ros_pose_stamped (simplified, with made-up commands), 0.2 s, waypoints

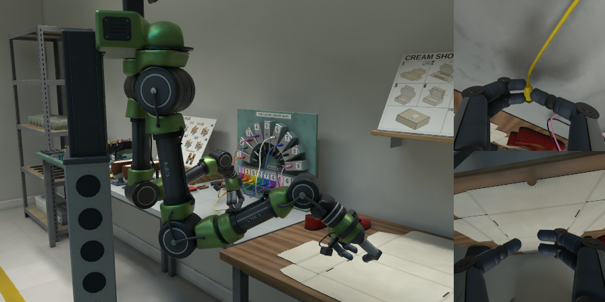R 516 -440 124, 55 20 -81, -35 94 0, 23, tips 0 -20 130, 12 20 130, -12 20 130. L 451 280 32, 12 -30 -95, 66 74 -15, 4, tips 0 9 125, 12 -12 131, -12 -12 131. Base. Camera -95 -1270 564, 30 94 -17, 95 -31 -1
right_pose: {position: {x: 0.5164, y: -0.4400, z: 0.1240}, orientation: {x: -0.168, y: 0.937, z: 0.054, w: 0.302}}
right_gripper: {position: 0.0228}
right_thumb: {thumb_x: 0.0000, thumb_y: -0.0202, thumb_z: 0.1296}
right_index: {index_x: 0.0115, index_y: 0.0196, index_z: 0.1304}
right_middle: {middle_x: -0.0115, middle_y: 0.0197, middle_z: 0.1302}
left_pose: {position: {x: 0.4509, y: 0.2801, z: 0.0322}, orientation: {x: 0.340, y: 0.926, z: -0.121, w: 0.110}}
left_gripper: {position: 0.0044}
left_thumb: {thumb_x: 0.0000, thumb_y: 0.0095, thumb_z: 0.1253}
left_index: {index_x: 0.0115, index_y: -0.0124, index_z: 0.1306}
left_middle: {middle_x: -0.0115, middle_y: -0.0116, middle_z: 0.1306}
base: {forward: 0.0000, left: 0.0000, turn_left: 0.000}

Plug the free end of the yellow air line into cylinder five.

right_pose: {position: {x: 0.5163, y: -0.4394, z: 0.1243}, orientation: {x: -0.166, y: 0.939, z: 0.057, w: 0.296}}
right_gripper: {position: 0.0236}
right_thumb: {thumb_x: 0.0000, thumb_y: -0.0212, thumb_z: 0.1296}
right_index: {index_x: 0.0115, index_y: 0.0204, index_z: 0.1305}
right_middle: {middle_x: -0.0115, middle_y: 0.0195, middle_z: 0.1305}
left_pose: {position: {x: 0.4556, y: 0.3056, z: 0.1167}, orientation: {x: 0.265, y: 0.957, z: -0.050, w: 0.110}}
left_gripper: {position: 0.0000}
left_thumb: {thumb_x: 0.0000, thumb_y: -0.0056, thumb_z: 0.1157}
left_index: {index_x: 0.0115, index_y: 0.0038, index_z: 0.1208}
left_middle: {middle_x: -0.0115, middle_y: 0.0043, middle_z: 0.1203}
base: {forward: 0.0003, left: 0.0002, turn_left: -0.001}
